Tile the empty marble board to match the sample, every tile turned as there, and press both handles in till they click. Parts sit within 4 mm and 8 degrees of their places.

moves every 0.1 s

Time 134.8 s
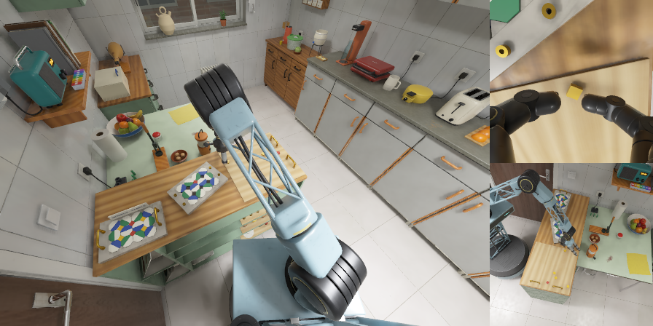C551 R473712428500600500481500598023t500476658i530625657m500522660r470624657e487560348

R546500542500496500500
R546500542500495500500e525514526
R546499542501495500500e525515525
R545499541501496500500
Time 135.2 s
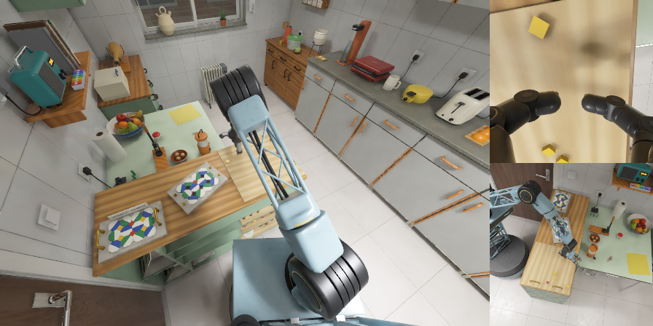C551 R493712446500600499474501596023t500476658i530625657m500522660r470624657e499566360

R546500542501496500500
R547500542500496500500
R546500542500496500500
R545501542501496500500
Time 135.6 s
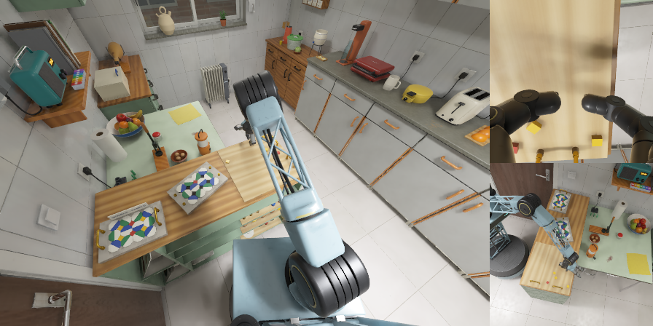C551 R512712465500600499468501595023t500476658i530625657m500522660r470624657e512575371

R545507542501496500500
R543513540501496500500
R538516534501497500500
R530514527501497500500
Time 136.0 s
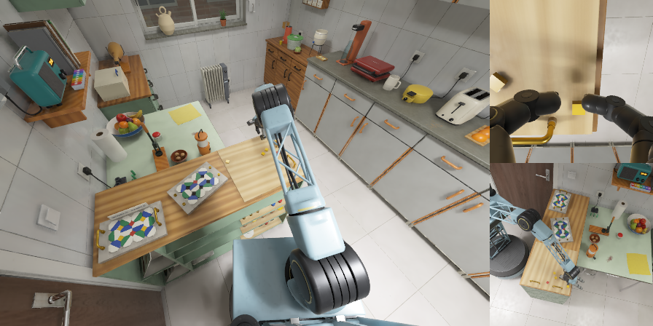C551 R530716481500600499462501593023t500476658i530625657m500522660r470624657e526590381

R520510518
R512507511501499500500
R505503506
hold
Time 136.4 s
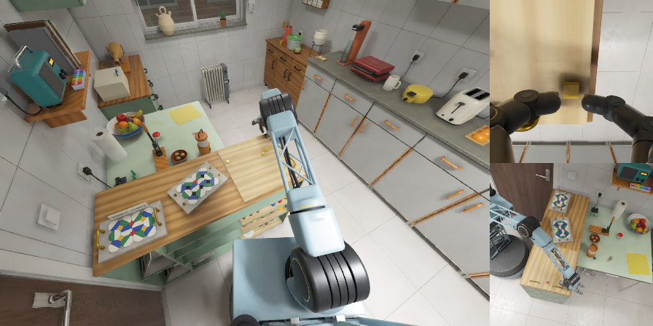C551 R537720487500600499460501592023t500476658i530625657m500522660r470624657e531598385

hold
hold
hold
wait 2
R499500499
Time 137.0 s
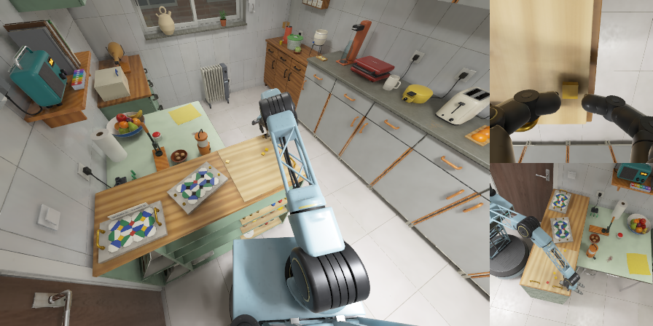C551 R537720487500600500460500592023t500476658i530625657m500522660r470624657e531598385

hold
hold
hold
R500504500500498500500
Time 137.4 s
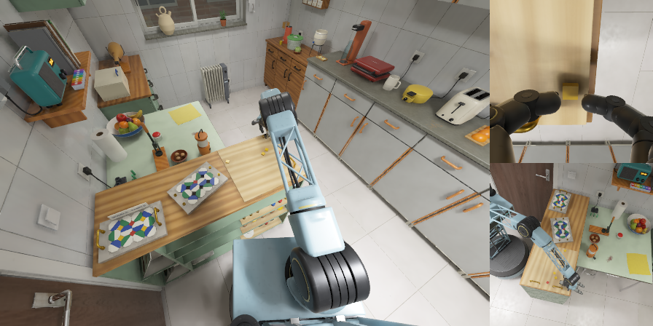C551 R536720487500600500460500592023t500476658i530625657m500522660r470624657e531597385

R500507500500497500500
R500508500
R500506500
R500504499
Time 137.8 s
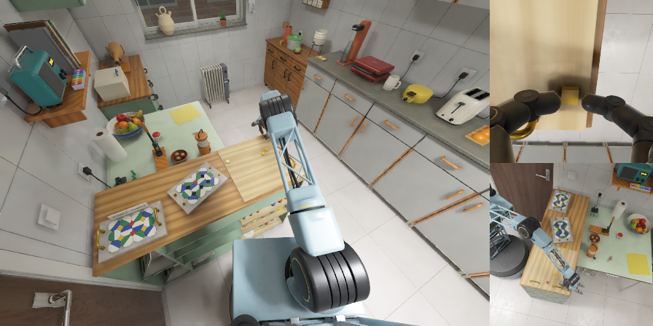C551 R536723487500600500458500591023t500476658i530625657m500522660r470624657e531600385

hold
R500501500
Rt500503500m500498500
Rt500506500m500495500
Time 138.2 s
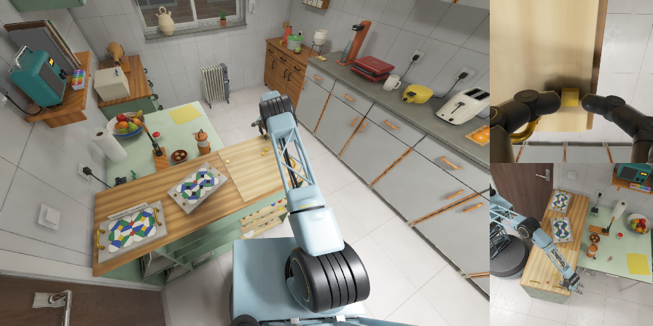C551 R536723487500600500458500591023t500476658i530625657m500522660r470624657e531600385

Rm500495500
Rm500495500
Rt500503500m500495500
Rt500498500m500499500
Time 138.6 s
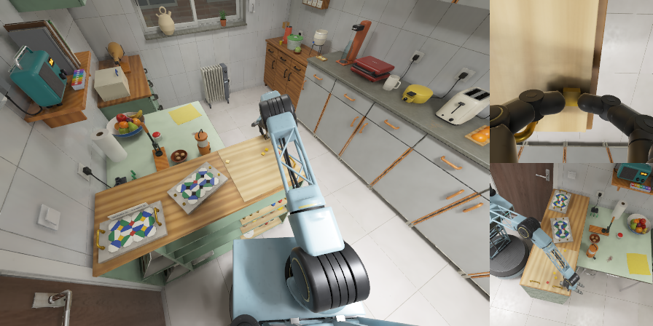C551 R536723487500600500458500591013t500481658i530625657m500517661r470624657e531600385

Rt500500499i500498501m500497498r500497503
Ri500496503r500493506
Rt500502499i500496504m500496498
Ri500493506m500497499
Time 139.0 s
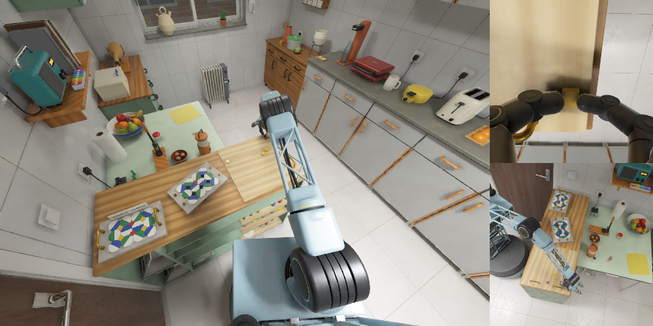C551 R536723487500600500458500591013t500480658i530621660m500516660r470619662e531600385

Ri500493506r500496503
Ri500495504r500496503
Rr500496503
R500499499
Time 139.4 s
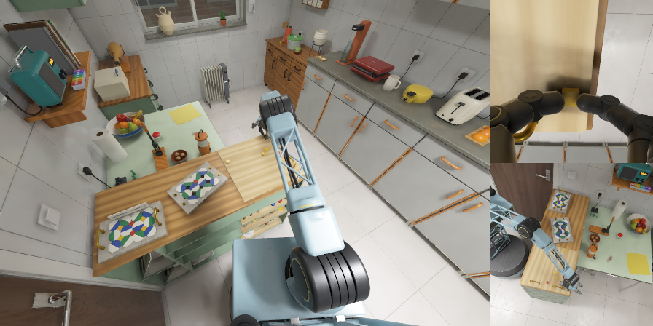C551 R536723487500600500458500591013t500480658i530615665m500516660r470615665e531600385

R500496499
R499491499e496494498
R495485496e491487495
R488482490500501500500e489478492
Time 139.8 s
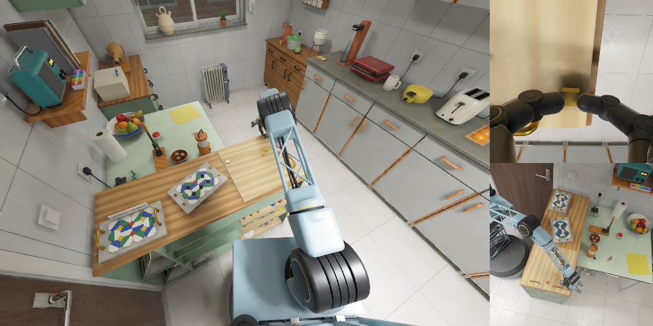C551 R535720486500600500458500591013t500480658i530615665m500516660r470614666e529597384

R479483480500503500500e483470488
R470487472500503500500e476467484
R461493465500504500500
R455498461500505500500
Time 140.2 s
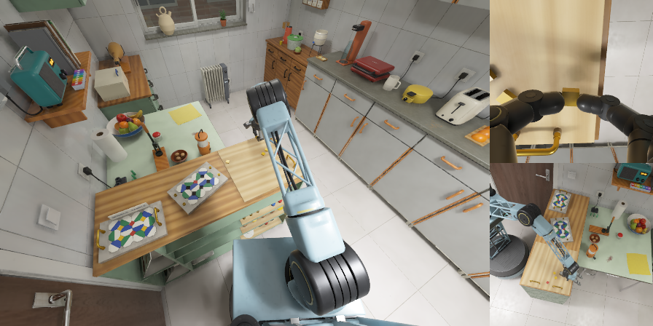C551 R521715473499600501463499593013t500480658i530615665m500516660r470614666e520583377

R454499458499505500500
R454499458499505500500
R454500458499505500500
R454500458499504500500e466483475
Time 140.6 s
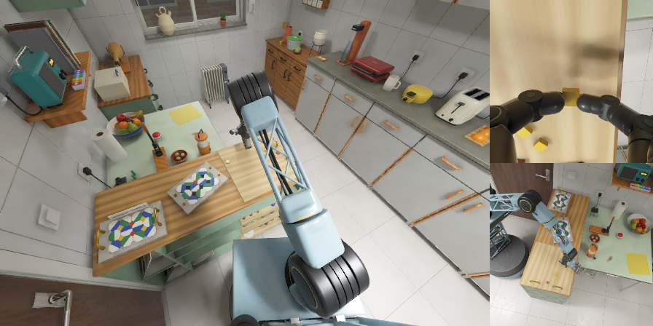C551 R503715457500600501470499595013t500480658i530615665m500516660r470614666e507572367

R453499458499504500500e466485474
R453500458499505500500
R454500459499505500500
R455500459500505500500
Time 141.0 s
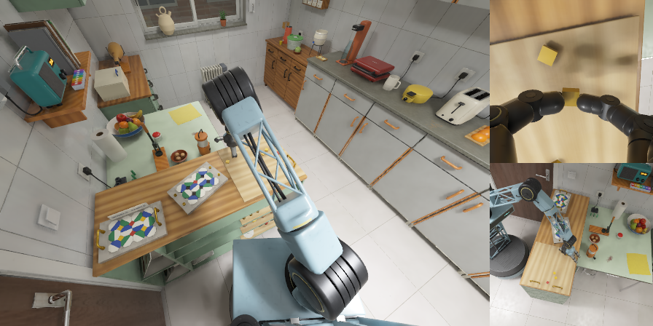C551 R480715436499600500478500597013t500480658i530615665m500516660r470614666e493565355

R454499458500505500500
R454499457499505500500
R454500458499504500500
R454501459499504500500
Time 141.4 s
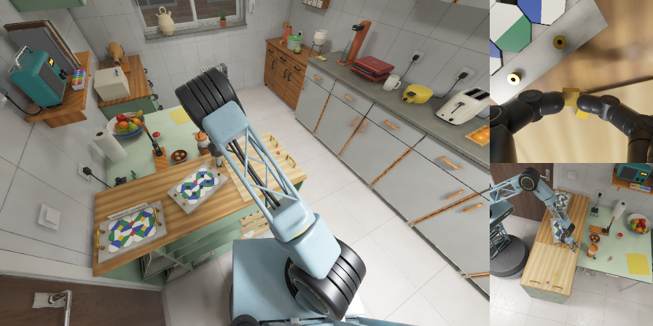C551 R460715418500600500485500599013t500480658i530615665m500516660r470614666e481560343

R454501458499505500500e470498468
R455501460499505500500e471499468
R462504465500504500500e477501475
R471508473500503500500
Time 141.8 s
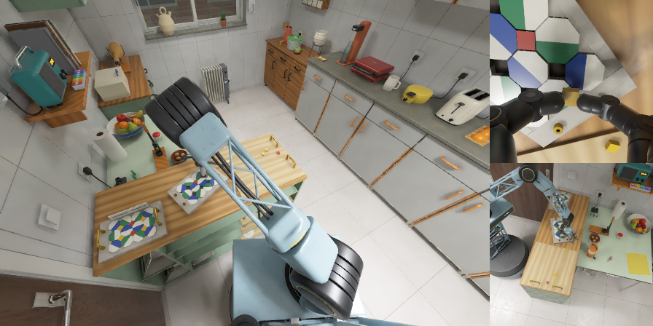C551 R443716402500600500492500600013t500480658i530615665m500516660r470614666e470560330

R480508482
R487506489
R495503495
hold
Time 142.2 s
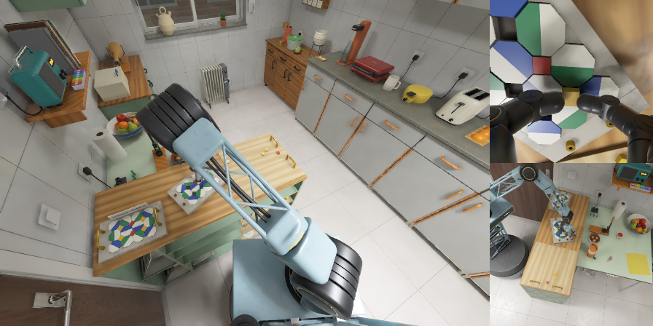C551 R438718397500600500493500600013t500480658i530615665m500516660r470614666e466562327

hold
R500500501500501500500
R500501501m500498499
R500502500i500501499r500501499
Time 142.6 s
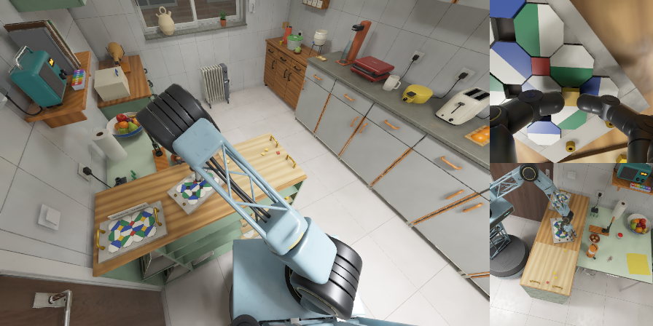C551 R438719398500600500493500600013t500480658i530615665m500516660r470614666e466562327

R501503500r500502499
R501503500r500502498
R500503500t500501499i500501499
R500503500i500501499r500503497
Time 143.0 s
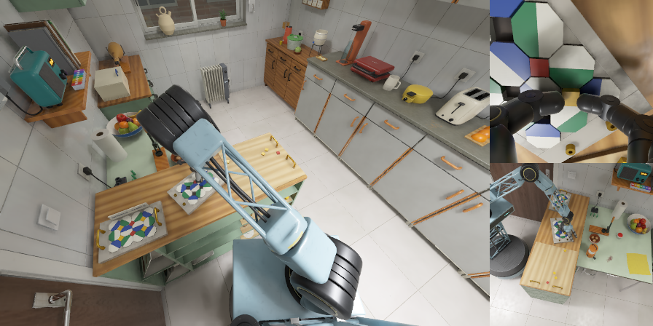C551 R438720398500600500493500600013t500480658i530616664m500517660r470613667e466563328

R500503500r500505496
Rt500501500m500499500r500505496
Rt500499500i500499501m500501500r500502498
Ri500499501
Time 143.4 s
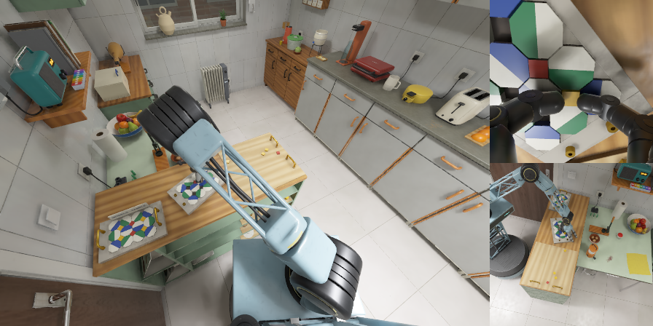C551 R438721398500600500493500600014t500480658i530616664m500517660r470612667e465563328

Rt500498500m500502500
R501500500t500498500i500502499m500503500r500502498
Rm500503500r500504497
hold
Rr500506496
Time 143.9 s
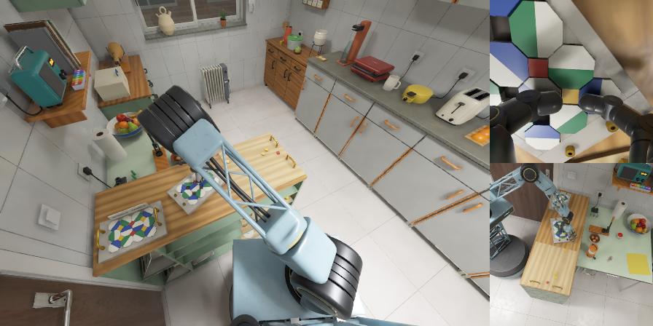C551 R438721398500600500493500600019t500478658i530618663m500520660r470611668e465563328

Ri500501499r500506496
Rr500508494
Ri500504496r500507494
hold
R500499500i500505496r500505495
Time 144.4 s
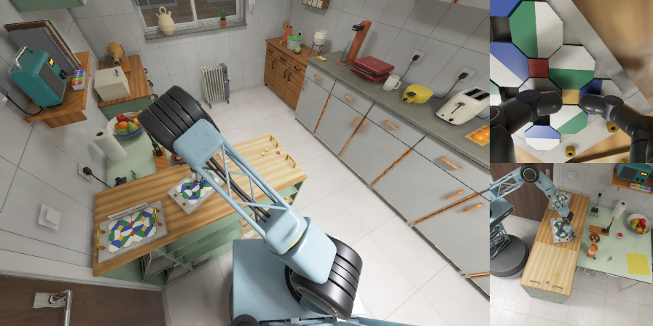C551 R438721398500600500493500600019t500478658i530617663m500520660r470618663e465563328

R500495500r500505496
R501489500t500499500i500505496m500501500r500508493
R506483503500501500500t500498500i500505496m500502500
R511481509500502500500r500505496
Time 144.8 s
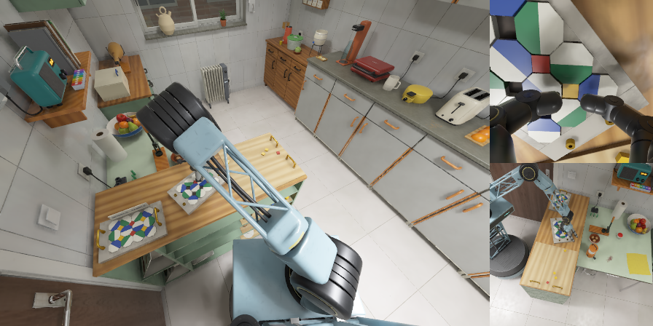C551 R439717398500600500494500600020t500477658i530622660m500521661r470623658e467560327

R520485517500504500500i500503497
R529490524500506500500
R537495531500507500500i500503497
R542500535499508500500i500504496
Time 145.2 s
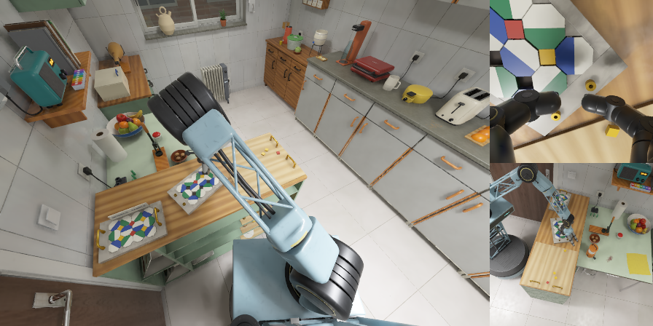C551 R451712408500600500502500600023t500476658i530622660m500522661r470625657e473558332

R544507536499509500500e515511527
R542513535500508500500
R535515529501507500500
R528514523501506500500
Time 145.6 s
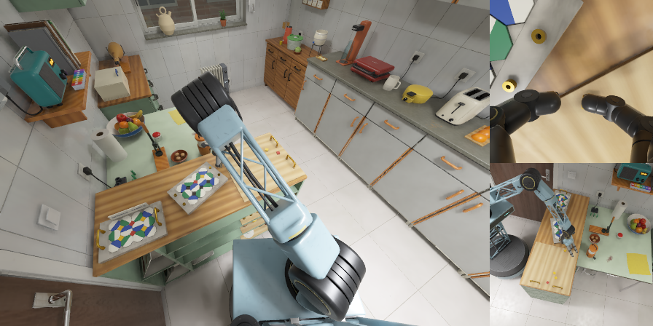C551 R466716421500600500513500599023t500476658i530622659m500522661r470625657e479563344

R520510516500504500500
R512507510500502500500
R505503504
hold
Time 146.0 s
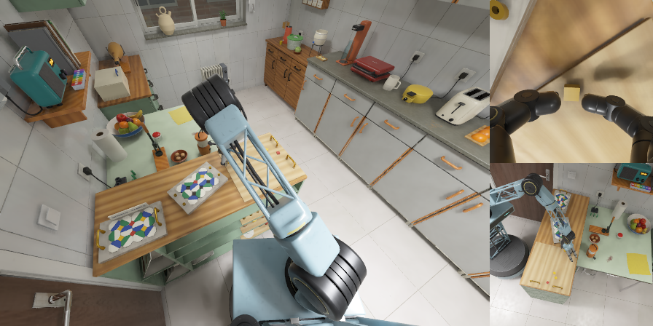C551 R474720428500600499518501598023t500476658i530622659m500522661r470625657e482567349

hold
hold
R501504500
R502507501
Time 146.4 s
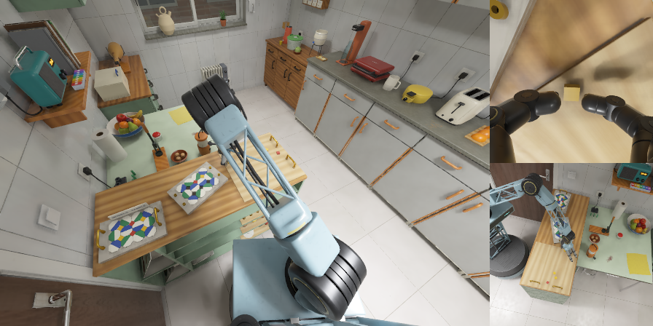C551 R474720428500600500518500598023t500476658i530622659m500522661r470625657e482567349

R501508501500501500500
R500506500
R500504500
hold
